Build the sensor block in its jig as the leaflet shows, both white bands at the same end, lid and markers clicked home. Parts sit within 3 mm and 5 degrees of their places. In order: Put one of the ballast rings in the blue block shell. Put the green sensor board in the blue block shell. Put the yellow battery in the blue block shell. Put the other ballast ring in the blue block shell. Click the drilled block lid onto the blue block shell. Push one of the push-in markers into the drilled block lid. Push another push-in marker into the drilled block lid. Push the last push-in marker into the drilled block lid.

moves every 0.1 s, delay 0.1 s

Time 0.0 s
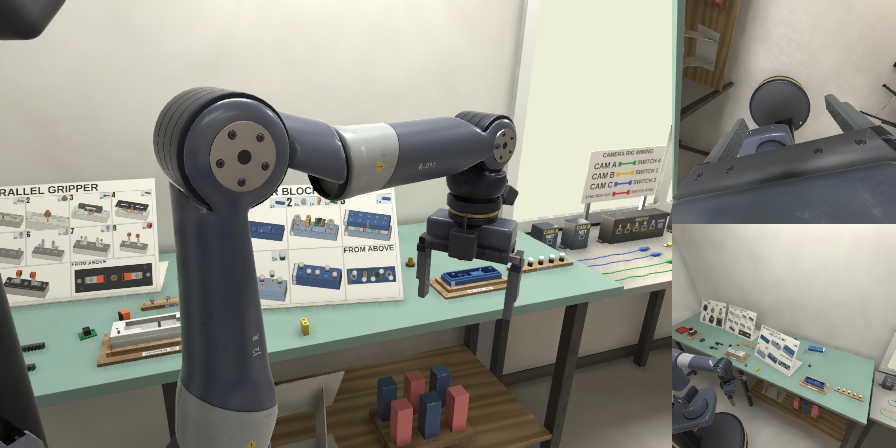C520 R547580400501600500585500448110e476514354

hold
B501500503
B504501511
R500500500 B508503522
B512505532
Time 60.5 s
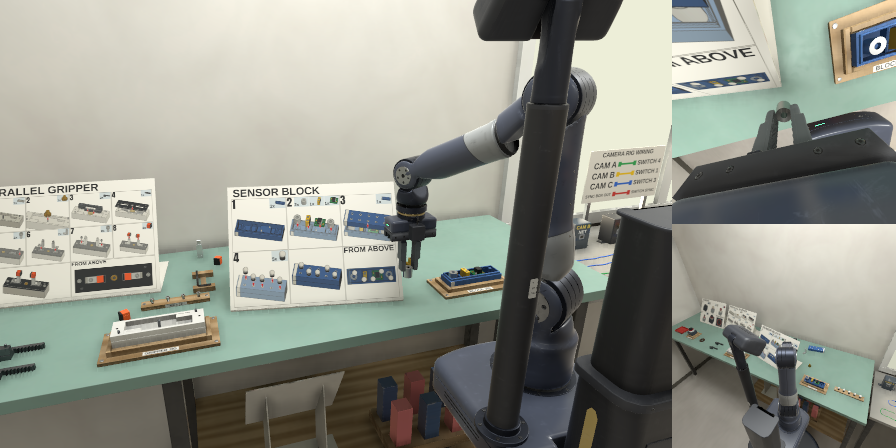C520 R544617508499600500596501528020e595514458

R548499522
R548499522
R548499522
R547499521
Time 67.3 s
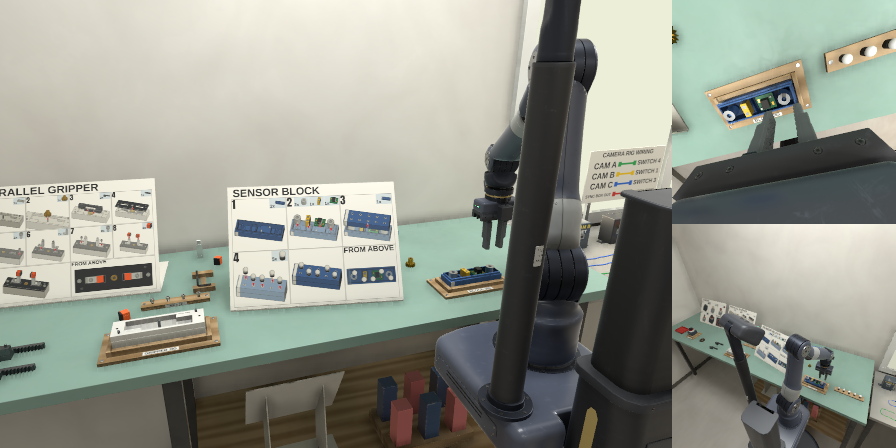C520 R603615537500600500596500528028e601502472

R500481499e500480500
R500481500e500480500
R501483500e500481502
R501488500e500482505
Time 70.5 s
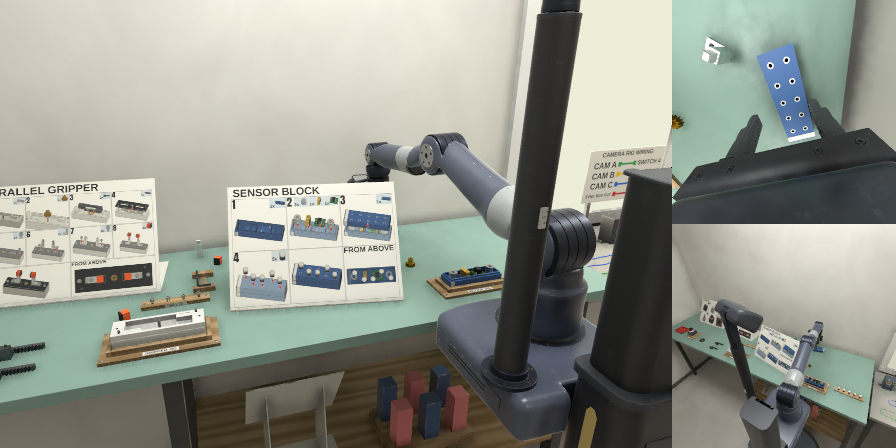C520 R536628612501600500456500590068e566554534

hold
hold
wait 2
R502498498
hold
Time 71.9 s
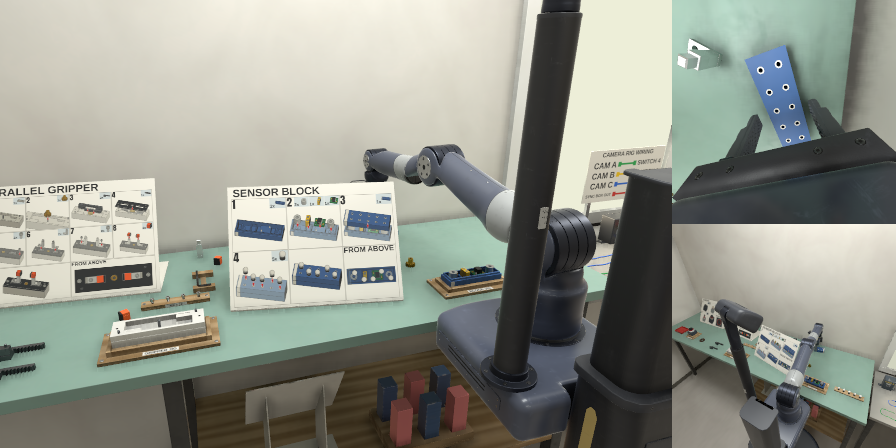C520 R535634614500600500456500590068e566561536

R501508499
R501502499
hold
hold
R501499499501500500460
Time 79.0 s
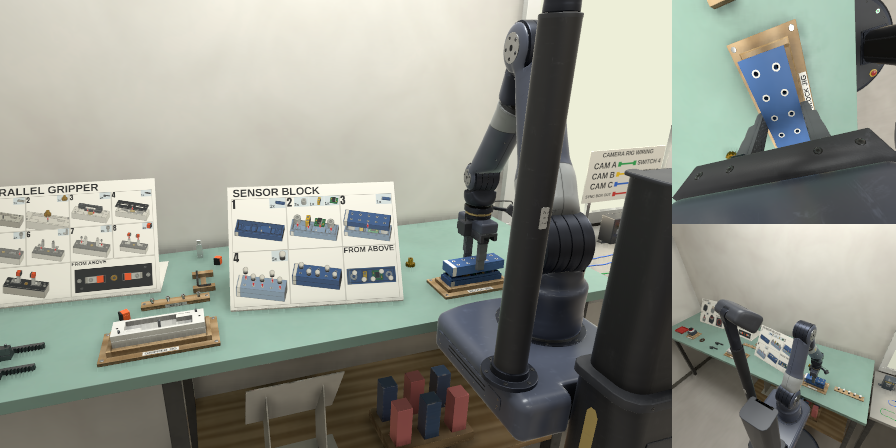C520 R590626532500600500528500404047e595494490

R500507501
R500506499
R500505499
R500505500
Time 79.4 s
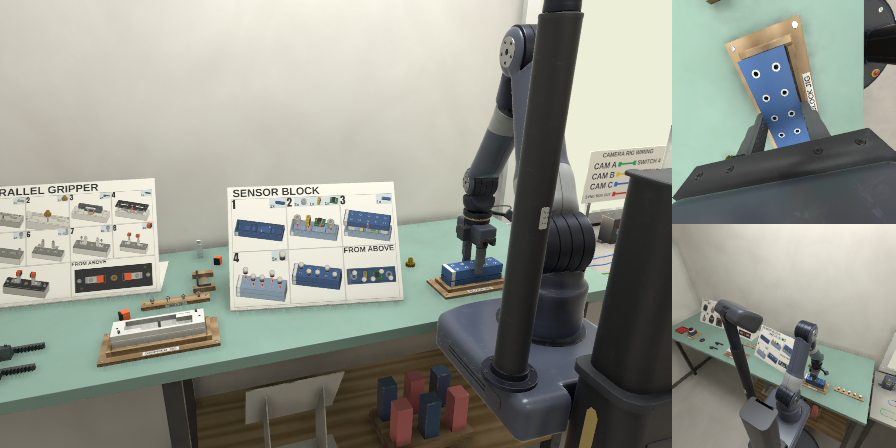C520 R590629533500600500528500404047e595496493

R501506500
R501508500
R501510500
R501511500
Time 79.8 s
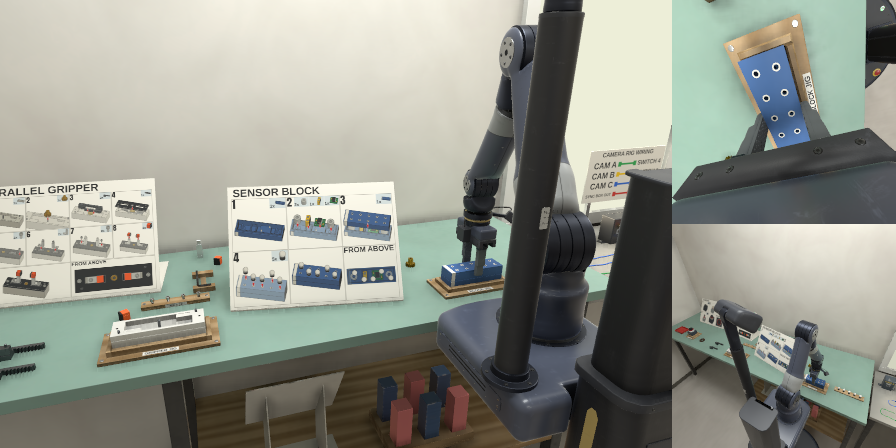C520 R590630533500600500528500404047e595496494

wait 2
R500506500
R500502500
R501501500
hold
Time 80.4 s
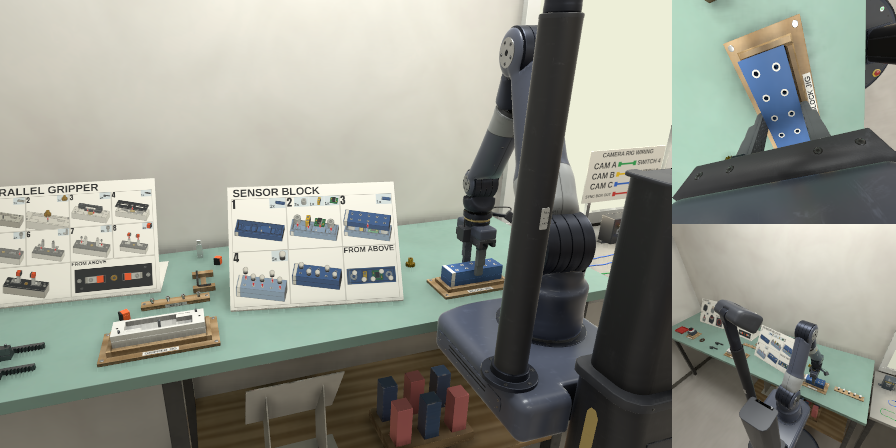C520 R590630533500600500528500404047e595496494

hold
R500500500500500500500
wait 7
R500500500500500500512
hold
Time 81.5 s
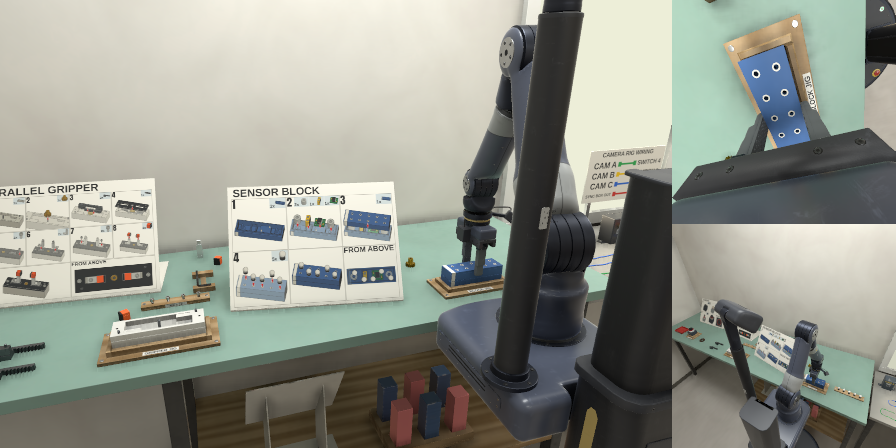C520 R590630533500600500528500404047e595496494

hold
hold
R501497499
R502486500
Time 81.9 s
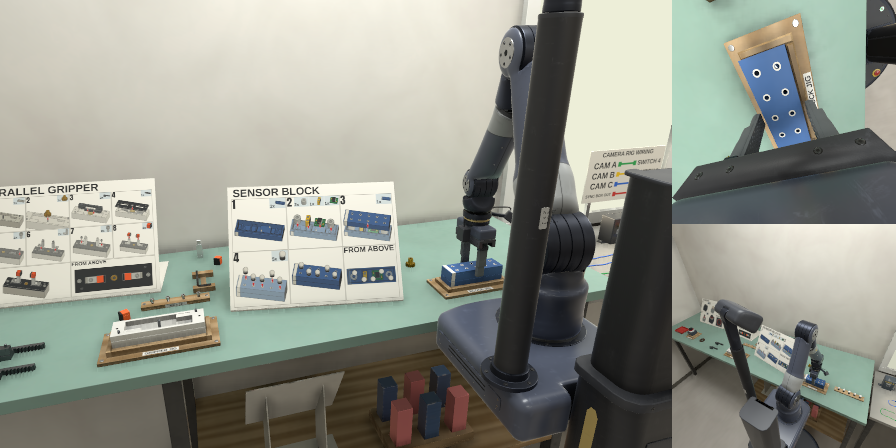C520 R590630533500600500528500404059e595496494

R507477503500500500471
R522479511
R536488518
R544495523
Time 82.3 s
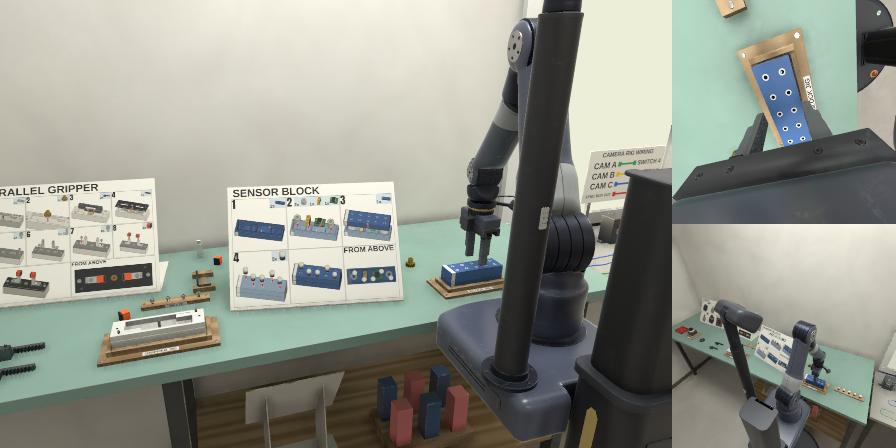C520 R594622535500600500528500404046e597493488

R545499523
R545500523
R545501523
R543503522
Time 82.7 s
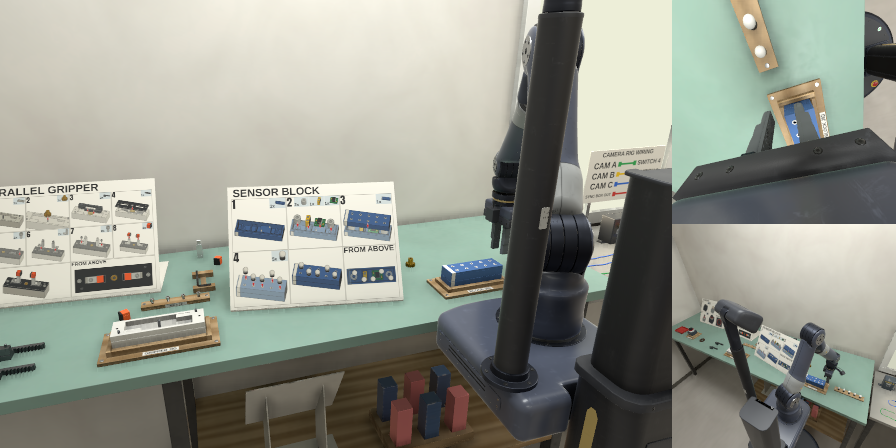C520 R611621544500600500528500404030e606496494

R538507520
R524514512
R511517505
R503511501
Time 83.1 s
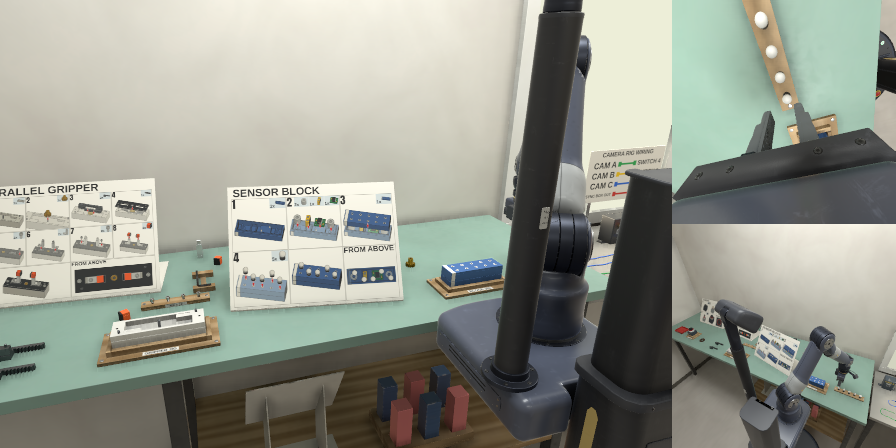C520 R628623553500600500528500404030e614501501

hold
hold
hold
R499508496
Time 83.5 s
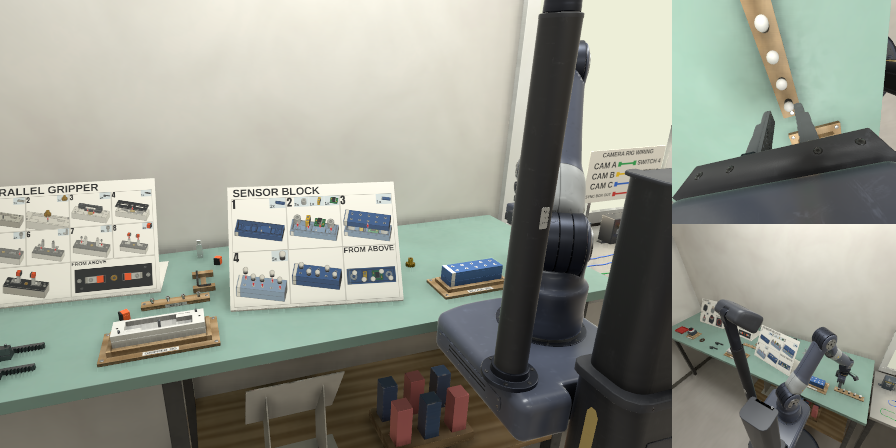C520 R630627554500600500528500404030e615503503

R499515493
R500518495
R500517498
R500511499
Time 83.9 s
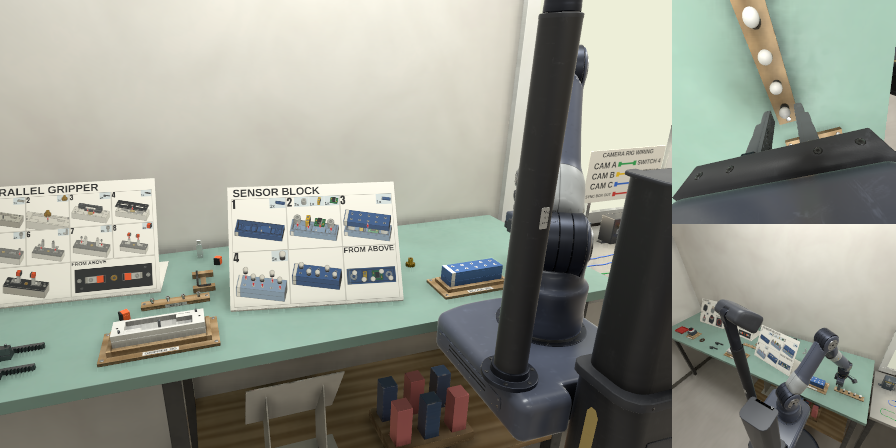C520 R630634552500600500528500404030e615505506

hold
hold
R500500500500500500470
R500500500
hold
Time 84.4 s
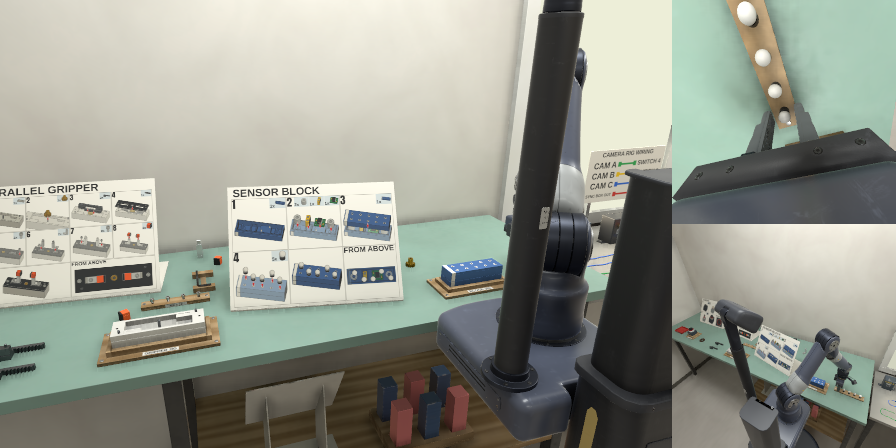C520 R630636552500600500528500404030e616506508

hold
hold
hold
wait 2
R499486499
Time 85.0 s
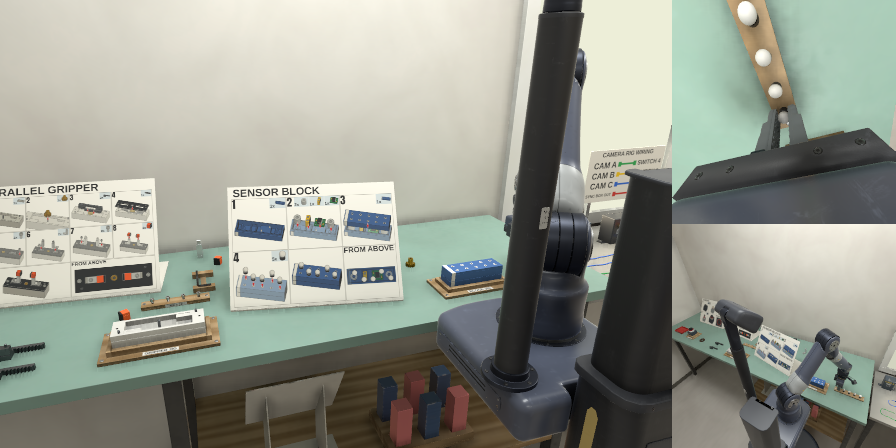C520 R630636552500600500528500404014e616506508

R497472498
R486466494
R474469490
R462480485
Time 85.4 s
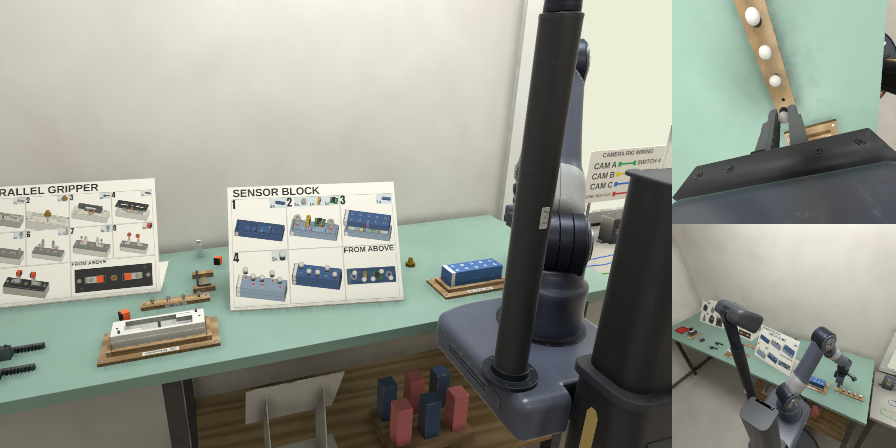C520 R628628552500600500528500404014e613501501

R456492483
R453498482
R453500482
R454500482
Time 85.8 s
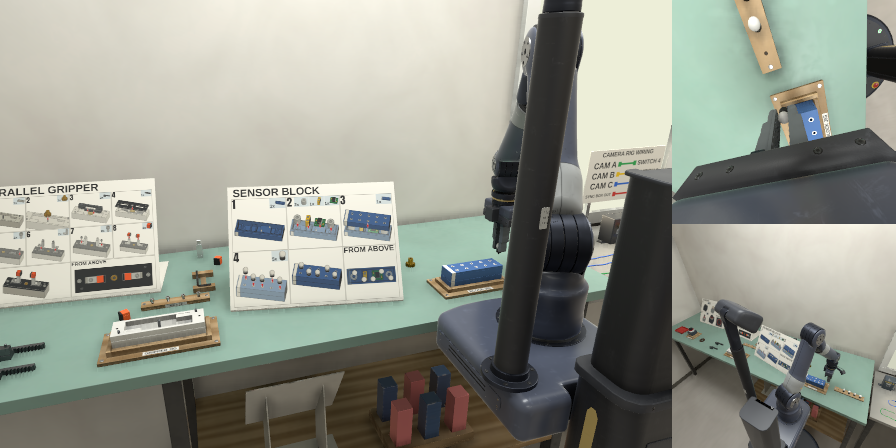C520 R609621544501600500528500404014e603495493

R454500482
R455500483
R457500484
R465500486
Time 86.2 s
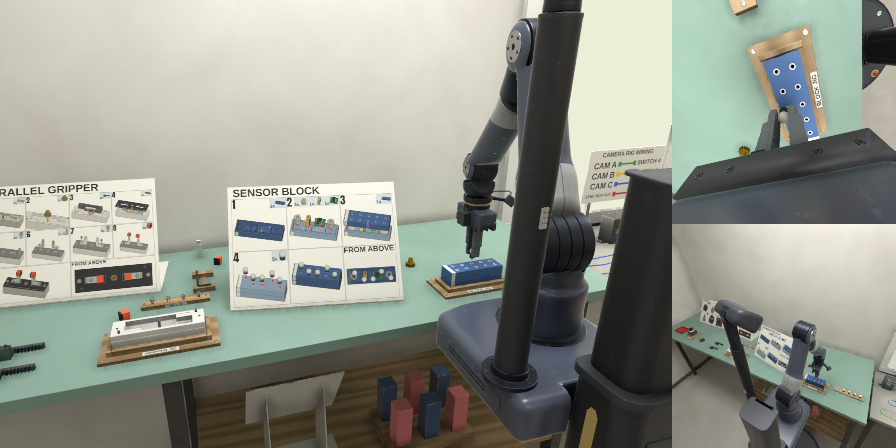C520 R589621536501600500528500404014e595493488

R475500491
R487500495
hold
hold
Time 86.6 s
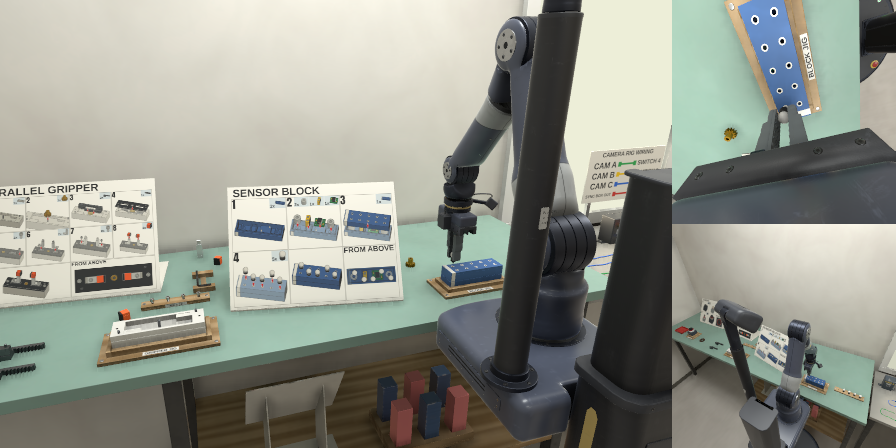C520 R577621532500600500528500404014e590493486

hold
hold
R500502499
R501504499
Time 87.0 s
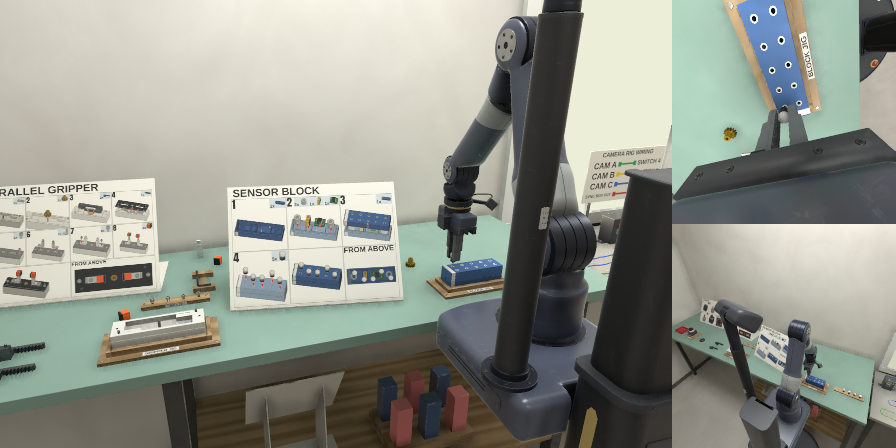C520 R577621532500600500528500404014e590493486

R501505499
R501505499
R500505499
R500505500
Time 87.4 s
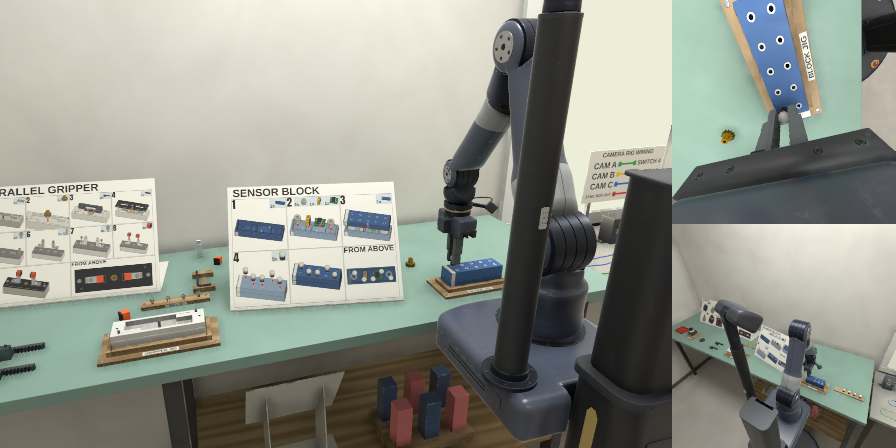C520 R577623531500600500528500404014e590494487

R501505500
R501505500
R501507500
R501509500
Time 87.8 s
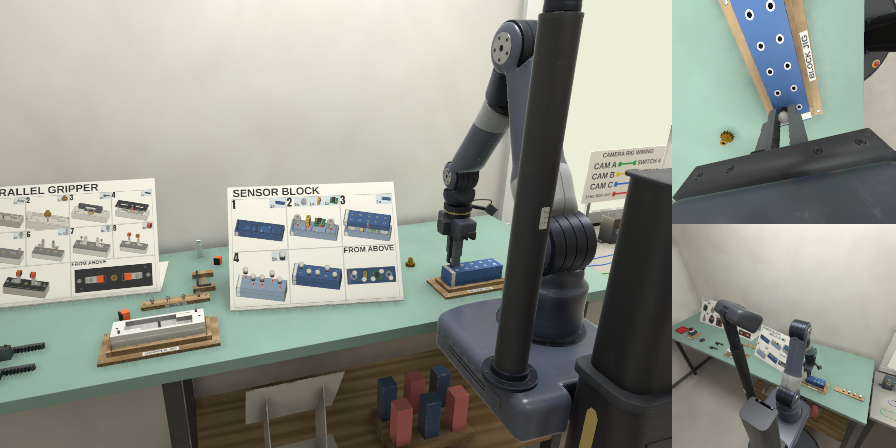C520 R577625531500600500528500404014e589494489

R501511500
R501500500
hold
hold
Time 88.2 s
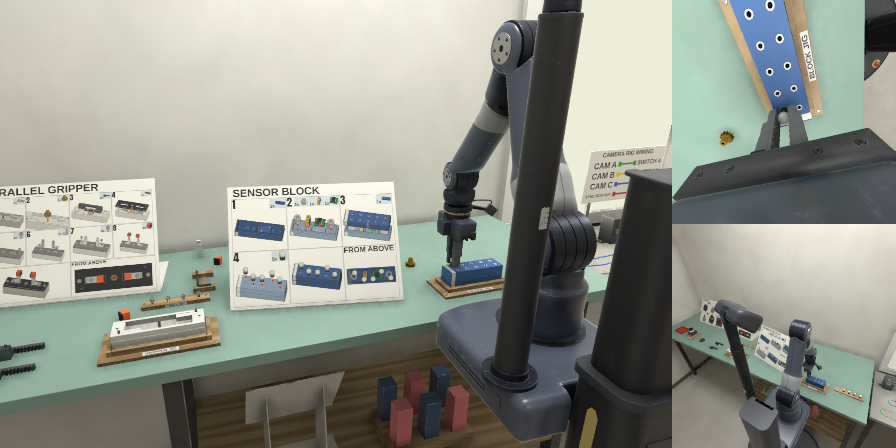C520 R577625531500600500528500404014e589494489

hold
hold
hold
R501499500500500500510
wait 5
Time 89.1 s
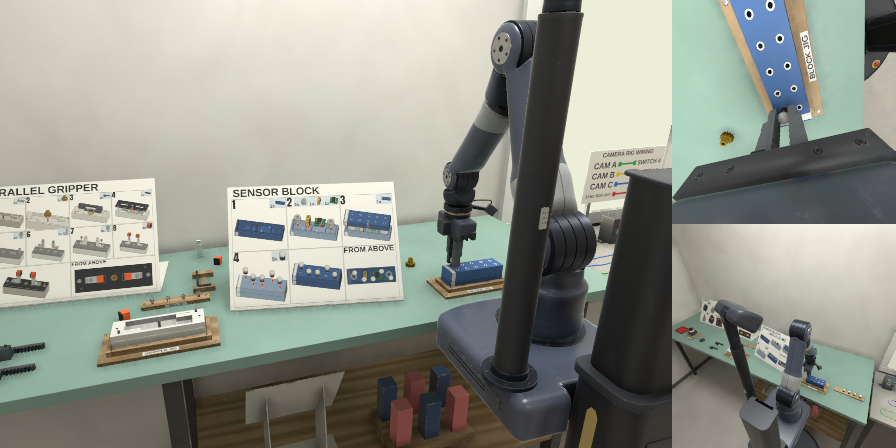C520 R577625532500600500528500404014e589494489

hold
R500500499
R501495500500500500506
R503483501
